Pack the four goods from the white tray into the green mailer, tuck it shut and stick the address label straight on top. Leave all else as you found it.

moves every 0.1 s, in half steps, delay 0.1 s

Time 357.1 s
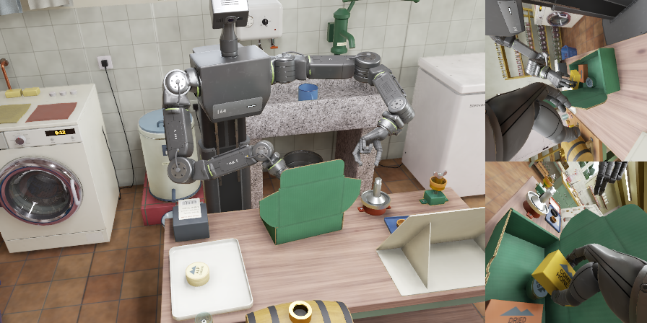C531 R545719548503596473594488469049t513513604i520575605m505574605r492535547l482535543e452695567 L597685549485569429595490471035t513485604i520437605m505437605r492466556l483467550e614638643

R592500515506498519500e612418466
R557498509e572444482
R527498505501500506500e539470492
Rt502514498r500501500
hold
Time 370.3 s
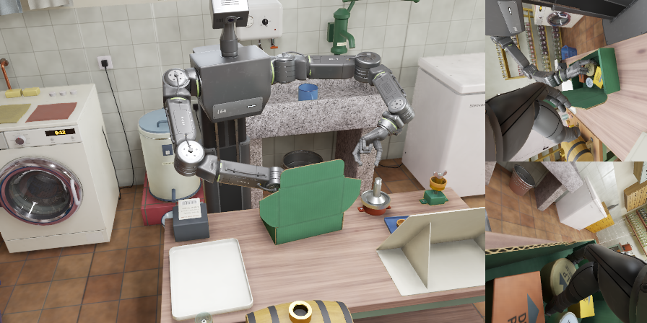C531 R544739558517597483570500571074t513496605i520584606m505582606r491536547l482535543e451675550 L597685549485569429595490471035t513485604i520437605m505437605r492466556l483467550e614638643

R487388496498498498500t500499500m500504500r500500501l500499502e477442468
R464378484495494495500t500498500m500504500r500500503l500499503e453438466
R441380471490490490500t500498500i500502500r500499503l500499502e425438468
R418388457485488485500t500498499r500498506l501499504
R405394449482486481500
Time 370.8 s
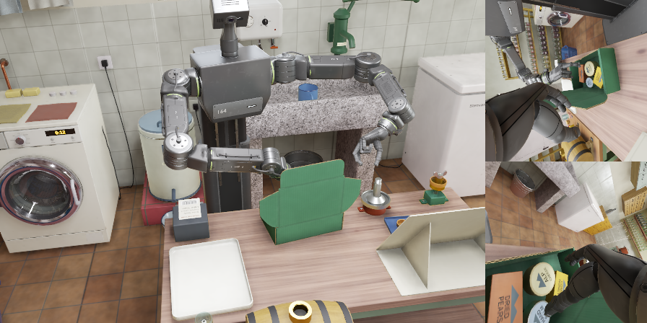C531 R539720555521596480568500574078t513494605i520585606m505586606r491535550l482533546e445665545 L597685549485569429595490471035t513485604i520437605m505437605r492466556l483467550e614638643

R398398446480484481500l500500503
R396400445480484481500t500499500r500500502
R396400445480484481500l500500501
R395402443480484481500e386460520 L496498501500502498500
R396404437478482480500e391464527 L491502496500508498500
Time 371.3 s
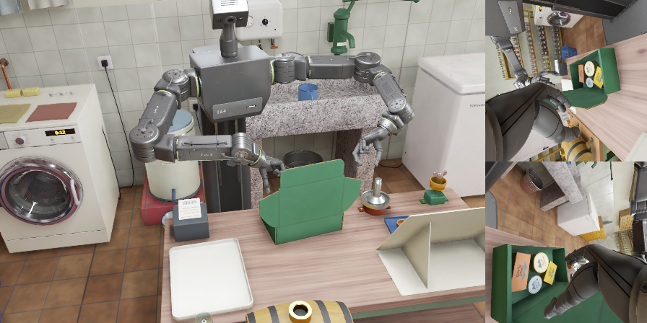C531 R520699545536589471560502580081t513492604i520586605m505586606r492534555l482533550e421656544 L597685549485569429595490471035t513485604i520437605m505437605r492466556l483467550e614638643

R405412429477480476500e404472531 L482504489500518498500
R435440415475480474500 L474508483500528500500
R469472404472478473500 L469510477500534500500
R497498411475482476500 L471510477500532500500
R512512426480486479500 L476508480500526500500
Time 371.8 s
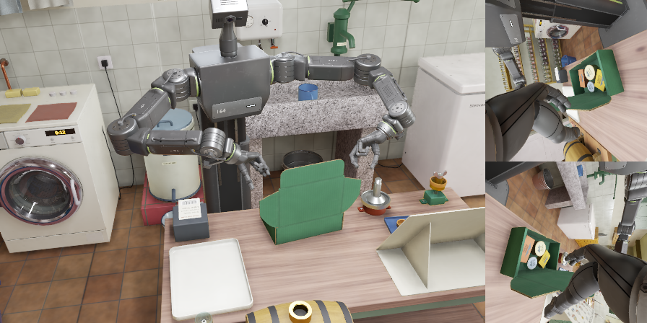C531 R508687527555575463549508587081t513492604i520586605m505586606r492534555l482533550e406653548 L593687545474569433589490455035t513485604i520437605m505437605r492466556l483467550e613638634

R511512453485490487500 L484504489500516500500
hold
R501502494495498497500
hold
hold
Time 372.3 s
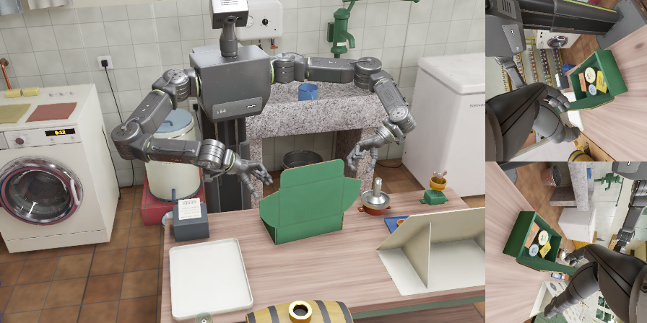C531 R509688521561569461545510589080t513493604i520586605m505586606r492534555l482533550e408656548 L591688544469569435585490449035t513485604i520437605m505437605r492466556l483467550e612639630

hold
hold
hold
R503508504500502500500t500506500i500495500m500495500 L492508502
R509518504t500512500i500489500m500490500 L487518498500498500500
R518532507500504500500t500512500i500489500m500489500 L479532496
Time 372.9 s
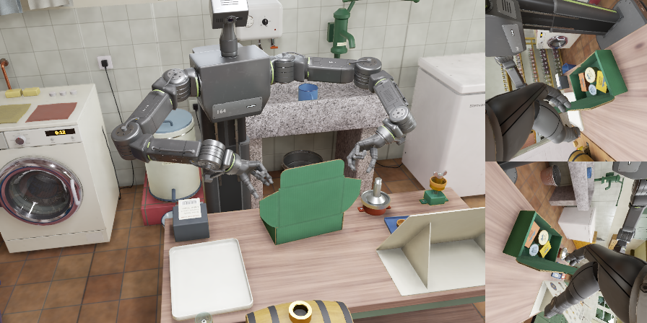C531 R510688521561569460546510588077t513494605i520584606m505584606r492534555l482533550e408656548 L591688544469569435585490449035t513485604i520437605m505437605r492466556l483467550e612639630

R522540508500506500500t500511500i500490500m501489500 L475542495500496500500
R524546510500510500500t500512500i500489500m501488500e518514497 L473548495500492500500e498528498
R522546510500512500500t500506500i500490500m500490500 L473546495500486500500e499532506
R516538511500514500500t500504500i500496500 L477536498500484500500e500532512
R510526510500514500500t500503500i500498500 L484526501500484500500
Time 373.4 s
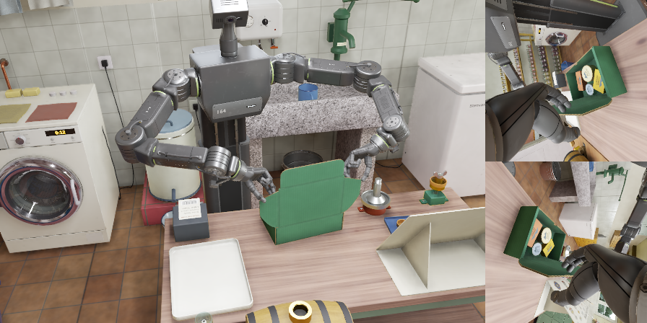C531 R514697522558569457551510586040t513512605i520564606m505565606r492534555l482533550e411659548 L586697542472569434588490453035t513485604i520437605m505437605r492466556l483467550e612644630

R505518507500514500500t500504499i500497499m500498499 L490518502498486500500
R503512504500514500500t500501500i500499500m500499500 L492512502500488500500
R501506506508518500500t500501500 L493506503507482505500
R502500508518526501500 L493500505516474509500
R502496510531538502500 L491496508527462515500
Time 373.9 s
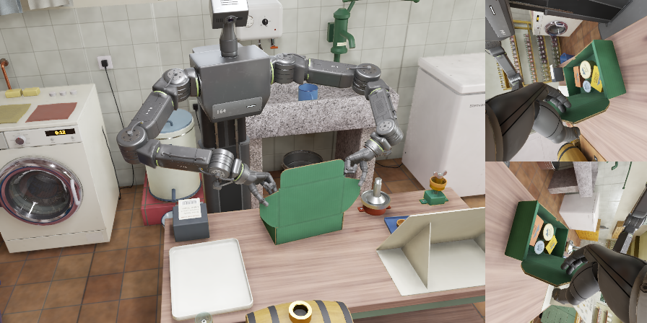C531 R515700523554570453558510581035t513515604i520563606m505563605r492534555l482533550e411660548 L585700542478570432592491461035t513485604i520437605m505437605r492466556l483467550e612646632

R503496514541548502500 L488494511536454519500
R503494516547554503500 L488494511541446523500
R503494516549556501500 L486494511543444524500
R503494516551558500500 L486494511544442526500
R503496516551558498500m500501499e498492498 L488494511542442527500
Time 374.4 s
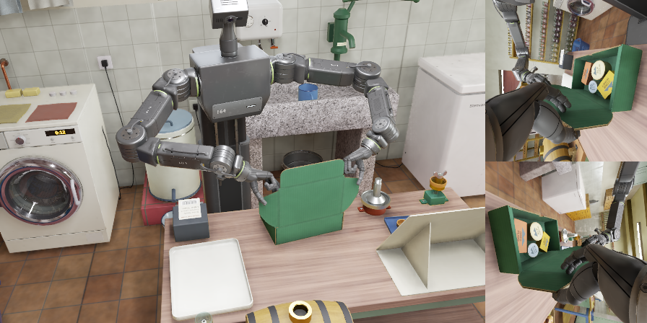C531 R516700525539582458580492560035t512515604i520563606m506563606r492534555l482533550e410658548 L583700544488582444599508491036t512486604i520437605m506437605r492466556l483467550e613644635

R503498516552558496500e498494498 L488498512541442531500t501498500
R501500516551558490500e494504503 L488500512537442536500t502497500
R501502518550558484500t503502500e488522511 L486502513534442540500m499501500
R501504518549560480500m499501501 L486504513530440541500t503497500
R503506518546560477500 L486506513526440542500t503497500
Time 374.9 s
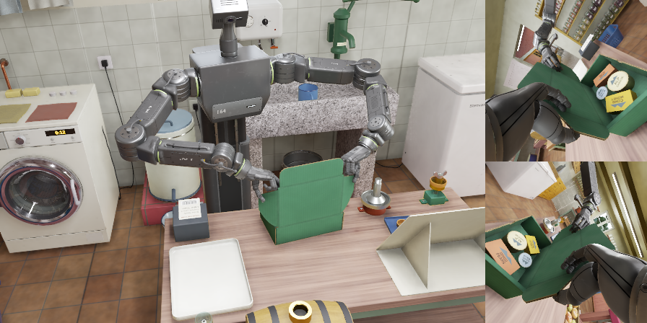C531 R516700528529592476595475519036t511514604i520563606m506563605r492534555l482533550e409658548 L581700547487592464591526533036t511486604i520437605m506436605r492466556l483467550e613643639

R505508517542562476500 L484508511522438543500t503497500
R510508519535564473500t504502500 L481508510516436542500m499502500
R512508518527568472500t505501501m499499500 L479508508509432537500t504498500
R516508517519570474500t505499501 L475508507502432532500
R517506515514570475500 L473506505497432529500t504500501
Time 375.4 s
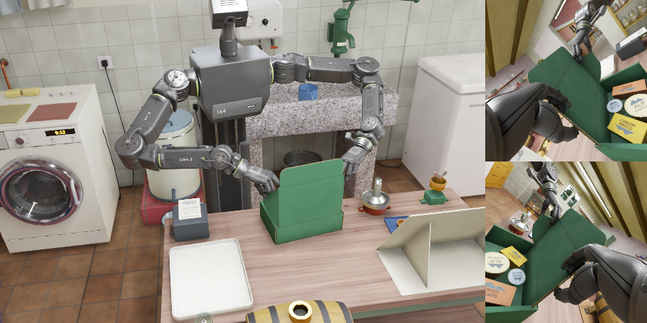C531 R518701532537592487588461472033t511518604i520563606m505564605r492534555l482533550e407671554 L578701549475592469559539570032t511482604i520437605m506437605r492466556l483467550e614644646

R516502511510562478500t505497501 L474504503496442523500t504502501
R512500508507548482500 L480500502495456517500m499500500
R503500504502520491500t504497500 L490498502497484507500t503503500
R495500497498492502500m501500500 L500498502502510498500t503504500m499499500
R486500492494466511500t503497500 L511498502504534487500
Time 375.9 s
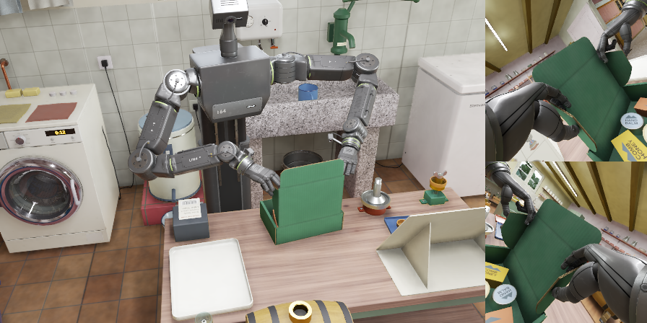C531 R521702534543588479567454442034t513517605i520563606m505563605r492534555l482533550e412688563 L574702549475588459526547584031t513482604i520437605m505438605r492466556l483467550e614642649

R482498489493450518500m500501500 L518498501504550481500t503504501e497534494
R479496488493446518500t502498500 L522496500504554481500m500498501
R479494488495450517500t501499500 L520496500505552483500
R484494491496464511500 L515496501502538487500
R489494494t500500499 Lt501501500
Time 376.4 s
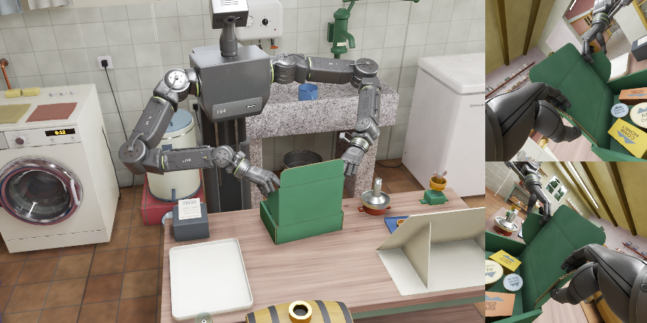C531 R518702533538591487585460465037t515514605i520563606m505564605r492534555l482533550e407674556 L577701549474591469553541574036t514486605i520437605m504437606r492466556l483467550e614647648

Lm501500499
Rt499501500 Lt500500499
Lt500499499
Lt500499499
Rt500502500 Lt500499500
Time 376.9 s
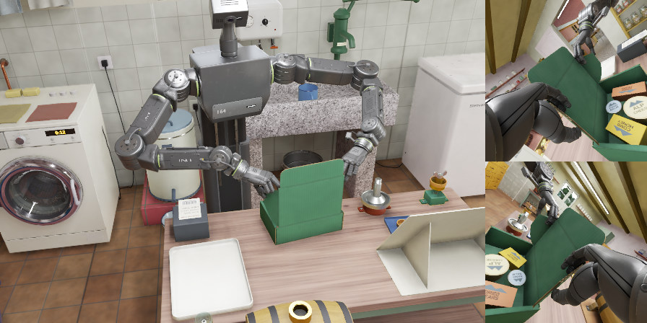C531 R517701532537592489588461473037t513514605i520563606m505564605r492534555l482533550e406669554 L578701549474592472562539569036t514486604i520437605m506436605r492466556l483467550e614648646

R498496502t500499500i500503500m500502500 L498496502t500502500i500497500m500497500
R495476505t500494500i500507500m500507500 L499474506t500507500i500493500m500493500
R491450508502500500500t500493500 L502450510502498502500t500508500i500493500
R479434506511508492500t500494500m500505500 L511434514506492511500t500507500
R466432503523516483500t500496500m500503500 L524430518511484526500
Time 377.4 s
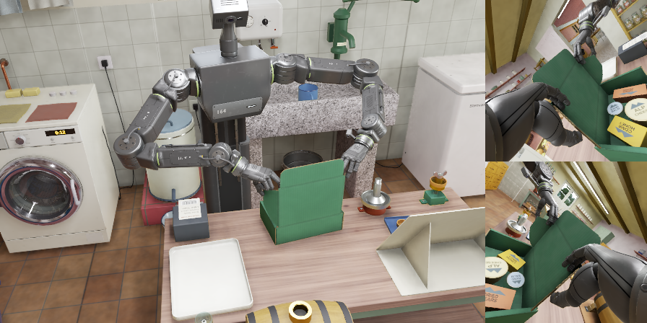C531 R516696532538592490588461472050t512507605i520570606m505570605r492534555l482533550e405667553 L579696550473592472560539570051t513494604i520430605m506430605r492466556l483467550e614646648

R456448496536526475500m500501500 L536446517518474539500t500501500
R451468489545532469500t500501500 L544466516522468551500t500498500
R455488480550536466500t500502500 L546488507525464556500t500497500
R464502470552536465500 L544502494525464558500
R487518456550534466500 L533520469523466555500
